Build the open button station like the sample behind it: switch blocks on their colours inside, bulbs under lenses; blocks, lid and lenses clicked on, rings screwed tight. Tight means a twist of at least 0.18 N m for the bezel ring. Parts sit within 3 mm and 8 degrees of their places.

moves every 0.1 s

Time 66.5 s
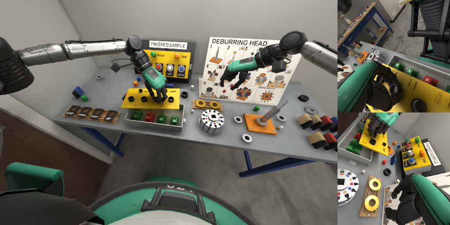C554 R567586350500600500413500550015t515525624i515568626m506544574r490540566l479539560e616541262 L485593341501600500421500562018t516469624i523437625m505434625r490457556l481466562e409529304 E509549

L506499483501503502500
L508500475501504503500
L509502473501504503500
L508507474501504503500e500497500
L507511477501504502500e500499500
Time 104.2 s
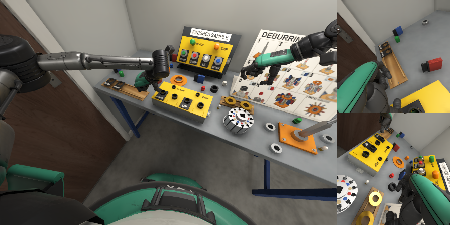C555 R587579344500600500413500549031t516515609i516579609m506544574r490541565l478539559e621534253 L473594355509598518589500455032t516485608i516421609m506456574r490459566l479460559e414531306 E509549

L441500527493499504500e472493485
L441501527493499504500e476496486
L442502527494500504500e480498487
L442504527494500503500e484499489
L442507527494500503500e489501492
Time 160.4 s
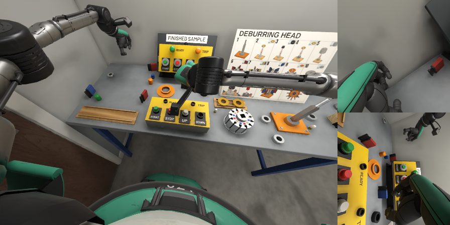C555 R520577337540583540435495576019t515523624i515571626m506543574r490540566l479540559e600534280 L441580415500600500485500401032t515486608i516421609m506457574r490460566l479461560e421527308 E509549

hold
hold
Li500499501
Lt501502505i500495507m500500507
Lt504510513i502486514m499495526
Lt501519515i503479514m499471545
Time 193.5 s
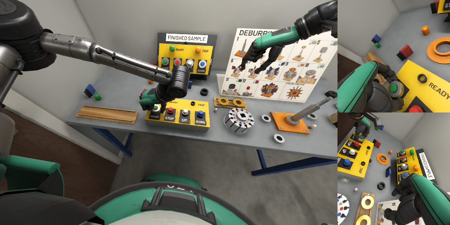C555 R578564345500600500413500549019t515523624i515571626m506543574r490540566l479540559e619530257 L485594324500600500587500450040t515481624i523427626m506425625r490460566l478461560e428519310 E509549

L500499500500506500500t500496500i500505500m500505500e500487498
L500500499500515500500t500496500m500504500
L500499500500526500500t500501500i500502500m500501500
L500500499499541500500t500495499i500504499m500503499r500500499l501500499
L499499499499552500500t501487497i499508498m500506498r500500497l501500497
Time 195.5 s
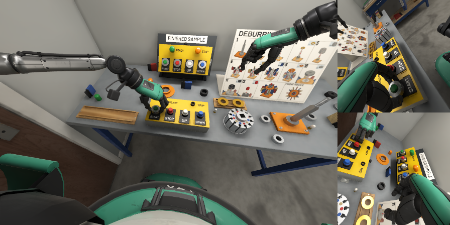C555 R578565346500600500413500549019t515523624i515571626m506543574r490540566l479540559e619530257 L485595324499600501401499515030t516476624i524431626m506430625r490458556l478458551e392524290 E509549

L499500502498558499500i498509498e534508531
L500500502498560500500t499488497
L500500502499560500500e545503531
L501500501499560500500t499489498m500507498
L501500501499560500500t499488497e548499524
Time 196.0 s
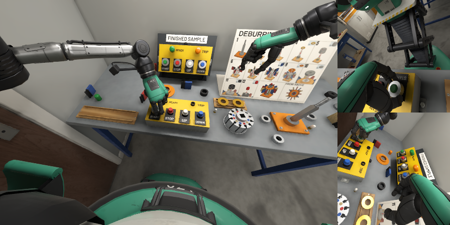C555 R578565346500600500413500549019t515523624i515571626m506543574r490540566l479540559e619530257 L485595324501600501461500592030t516476624i524431626m506430625r490457556l478458551e411527304 E509549

L501500501499560501500e549493520
L501500501500560501500
L502499501500560501500e537493510
L502500500500560501500t499487497i499510498m500508498
L502500500500559501500e524489504
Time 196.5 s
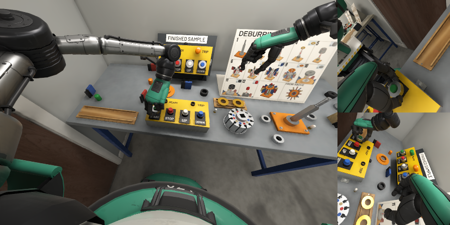C555 R578565346500600500413500549019t515523624i515571626m506543574r490540566l479540559e619530257 L485595325501600500558499581030t516476624i524431626m507430625r490457556l478458551e430524311 E509549

L502499500500541501500
L501499500500519501500
Lt500489498i499508498m500507498
Lt500490498m500506498
Lt500491498i499507498m500505498
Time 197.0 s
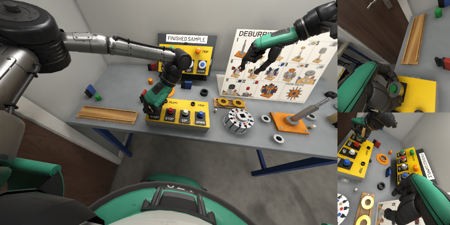C555 R578565346500600500413500549019t515523624i515571626m506543574r490540566l479540559e619530257 L485595324500600500584500555031t515476624i524431626m507429625r490457556l478458551e434522311 E509549

Lt500495499i499504499m500503499
L501499500500499500500t500499500i500501500m500501500
L501499500500496500500t500501500i500499500m500499500
L501499500500492500500t500502500i500499500m500499500
L501500500500481500500t500502500i500498500m500498500
L500500500500463500500t500503500i500498500m500498500e490507499
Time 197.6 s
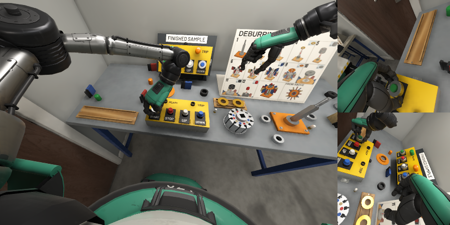C555 R578565346500600500413500549019t515523624i515571626m506543574r490540566l479540559e619530257 L485595325500600500572500569036t515478624i525428626m507426626r490457556l478458551e433523311 E509549

L499500500500447500500t500505500i499493500m500495500r500501502l500501501
L499500500500439500500i499493499m499496499r500501504l501503503e470506493
L498500500500438500500i499496499m499498499l501502505
L498500499500438500500r500501506l500501503e459501486
L498499499500438500500i500501500r500500504l500500502
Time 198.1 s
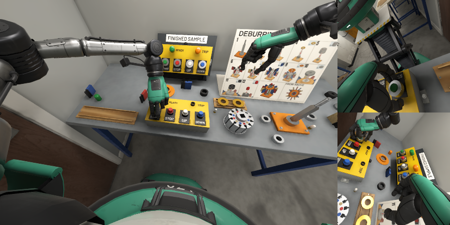C555 R578565346500600500413500549019t515523624i515571626m506543574r490540566l479540559e619530257 L485595325500600500478500597045t515483624i524422625m506423625r490459562l478461555e419526307 E509549

L499499499500438500500i500501500r500500503l500500502e452498476
L499499499500438499500r500500502
L499499499501438499500r500500502e452494466
L499499499501440499500l500500502
L500499498501445499500r500501501
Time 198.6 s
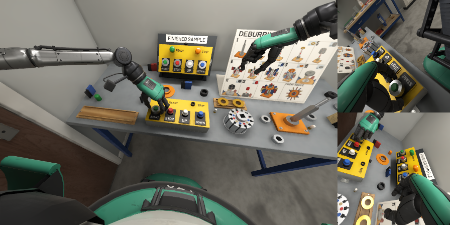C555 R578565346500600500413500549019t515523624i515571626m506543574r490540566l479540559e619530257 L484595325499600500404500529045t515483624i524423625m506423625r490459565l478461558e396524294 E509549

L500499498500450499500r500501501e475489474
L501499498500455500500l501500501
L501499498500459500500
Re500499499 L501499498500462500500e491503489
L500499499500461500500e492516492
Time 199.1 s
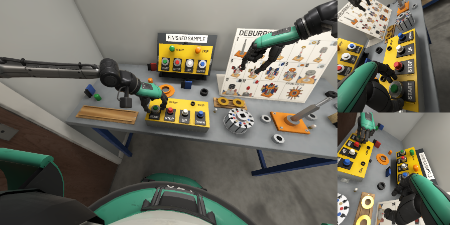C555 R578565345500600500413500549019t515523624i515571626m506543574r490540566l479540559e619530257 L484594324500600499409499458045t515483624i524423625m506423625r490460566l479461559e388520285 E509549

L500500500500458500500e495523497
L500500501501456500500
L501499501501452500500
L501499501501446501500
L501499501501441501500e538504539
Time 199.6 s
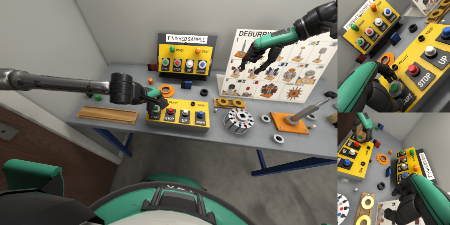C555 R578565346500600500413500549019t515523624i515571626m506543574r490540566l479540559e619530257 L485594324500600499470499405045t515483624i524423625m506423625r490460566l479461559e391528289 E509549

L501500501501439501500
L501500501501438501500e556507541
L501501500500438501500e558507535
L501501499500438501500e559491529
L501501499499438502500e558474523
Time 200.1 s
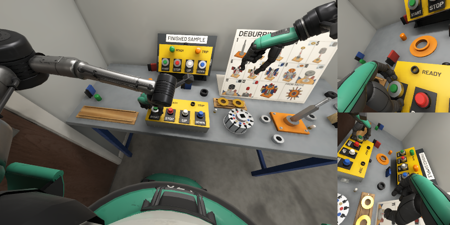C555 R578565346500600500413500549019t515523624i515571626m506543574r490540566l479540559e619530257 L485595324502600500568499427045t515483624i524423625m506423625r490460566l479461559e416529307 E509549

L500499500500450502500e546469514
L500498500500472502500
L499498500499491501500
hold
hold
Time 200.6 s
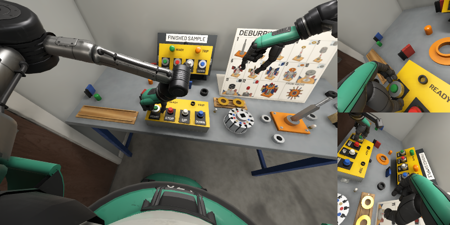C555 R578564345500600500413500549019t515523624i515571626m506543574r490540566l479540559e619530257 L485594324500600500589500455045t515483624i524423625m506423625r490460566l479461559e428521310 E509549

L500500500500501500500t500498500i500502500m500502500e502493499
L501500500500503500500t500495500i500504500m500504500e503490499
L501500500500504500500i500504500e502488499
L500501499500506500500t500496500i500504500m500504500e501491499
L500499500500515500500t500496500i500504500m500504500
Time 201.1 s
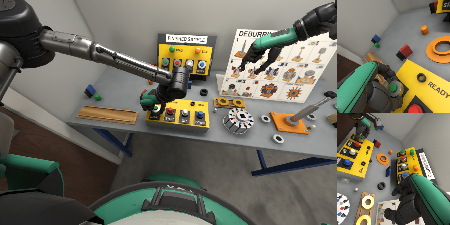C555 R578565346500600500413500549019t515523624i515571626m506543574r490540566l479540559e619531257 L485595324500600500586500448036t515478624i524427625m506427625r490460566l479461559e428518310 E509549

L499499500500526500500i500504500m500504500
L499500499499541500500i500501500m500501500
L499499499500552500500t500490498i499503499m500503499r500500498l500500499
L499499499500559499500t501482495i499507498m500507497r500500497l500500497
L499499499500560499500t501480494i499508498m500509497
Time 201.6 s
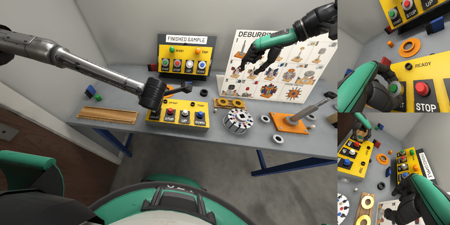C555 R578565346499600500413500549019t515523624i515571626m506543574r490540566l479540559e619530257 L485595324500600499522499403030t516475624i523430625m506429625r490460564l479461557e414514304 E509549

L499498500500560499500t500480494i499510498m500510497r500500497
L498498500500559500500r500500497l501499498
L498499500500557500500m500510497l501499498
L499499500500554499500r500500497l501499498e473495471
L499499501500547499500m500511497l500500498
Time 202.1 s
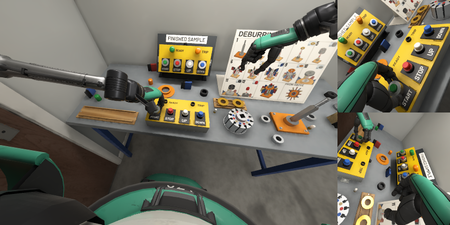C555 R578565346500600500413500549019t515523624i515571626m506543574r490540566l479540559e619530257 L485595324499600500432499427030t516474624i523430625m506429625r490460560l479460554e392515288 E509549

L499499501499538499500r500499497l500500498e498483492
L499499501499532499500
L499499502499530499500t499481495l500499498e501500501
L499499502500532500500r499499498e496518502
L499499502500534500500
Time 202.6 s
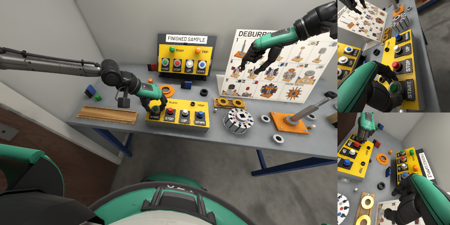C555 R578565346500600500413500549019t515523624i515571626m506543574r490540566l479540559e619530257 L484595324499600500403499476030t516475624i523430625m506429625r490459557l479459551e391513286 E509549

L499500501499535500500
L499500502499540500500t499482495i499508498m500510497r500498499l500499499
L500500502499549500500t498483495m500509497
L500500502499557499500t498484495e531513530
L500500502499560499500
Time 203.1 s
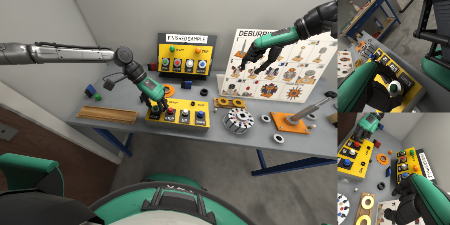C555 R578565346500600500413500549019t515523624i515571626m506543574r490540566l479540559e619531257 L484595325500600500415500553030t516474624i523430625m506429625r490457556l478458550e398522295 E509549

L501500501499561500500t499483495m500510497e545504532
L501500501499561501500t499482495i499509498m500511497
L501500501499561501500e550502526
L502500500499560501500
L502500500500560501500e543498515
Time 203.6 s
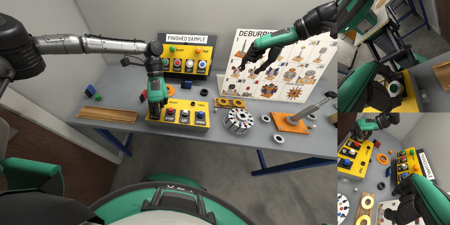C555 R578565346500600500413500549019t515523624i515571626m506543574r490540566l479540559e619530257 L485595324501600500502500600030t516475624i523430625m507429625r490457556l478458550e419523308 E509549

L501500500500561501500
L501500500500561501500e535493508
L502500499500561501500
L501499499500550501500e518490502
L501499499500528501500
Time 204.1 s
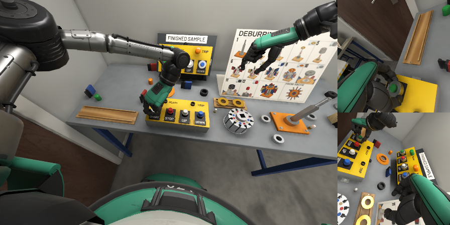C555 R578565346500600500413500549019t515523624i515571626m506543574r490540566l479540559e619530257 L485595324501600500582500557030t516475624i524430625m507429625r490457556l478458550e434521311 E509549

L501500499500510501500
hold
hold
L500499499500498500500t499485496i500507499m499509497
L500499499500497500500t499494499i500503500m500503499
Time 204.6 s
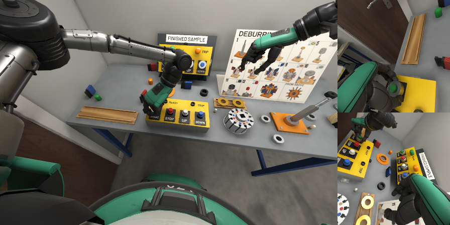C555 R578565346500600500413500549019t515523624i515571626m506543574r490540566l479540559e619530257 L485595324500600499583500555030t516475624i524430625m506429625r490457556l478458550e435520311 E509549

L500499499500493500500t500501500i500499500m500499500
L500500499500487500500t500501500
L500500500501469500500t500501500i499498500m500498500e491504499
L500500500501453501500t500502500i499498500m500498500
L499499501500443501500t500506500i500495500m500495500r500501501l500500501e475506495
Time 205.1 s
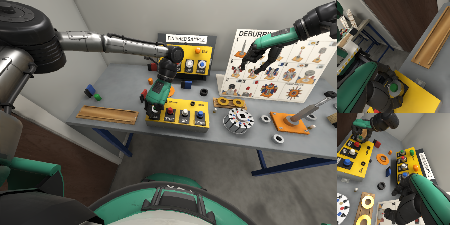C555 R578565346500600500413500549019t515523624i515571626m506543574r490540566l479540559e619530257 L485595324500600500548500588036t515478624i523427625m507426625r490457556l478458550e431522311 E509549

L499500500500441500500t500507500i500494500m500497500r500502504l500502503
L498499500500441499500t500505500i500496500l501503504e460503488
L498500499500441499500t500502500i500499500r500502506l500501504
L499499500500441500500r500500504l501501503e455498480
L499499499500441500500r500500503
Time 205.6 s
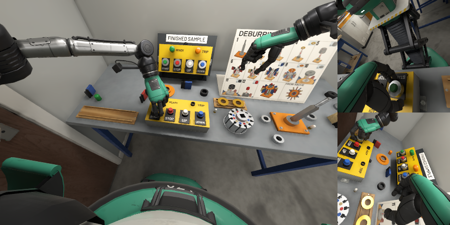C555 R578565346500600500413500549019t515523624i515571626m506543574r490540566l479540559e619530257 L485595325499600500450500587045t515484624i524423625m507424625r490459562l478460556e413524305 E509549

L499499499501441500500r500500502l500500502e454493471
L499499499501441499500r500500502l500500502
L500499499501443499500r500500502
L500499499501445500500r500500502l500500502e471488472
L500499499501452500500
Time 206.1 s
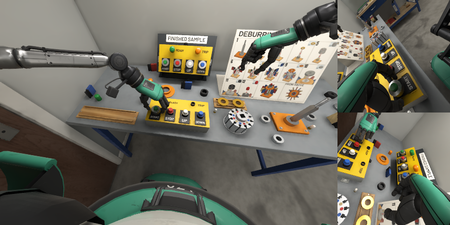C555 R578565346500600500413500549019t515523624i515571626m506543574r490540566l479540559e619530257 L484595325499600500400499507045t515484624i524423625m507424625r490459565l478461558e394521291 E509549

L501498499501460499500r500501501
L501499498500464499500l501500501
L500499498500465500500e493496491
L500500498500464500500e491512494
Re500501500 L500500499500463500500e493523496
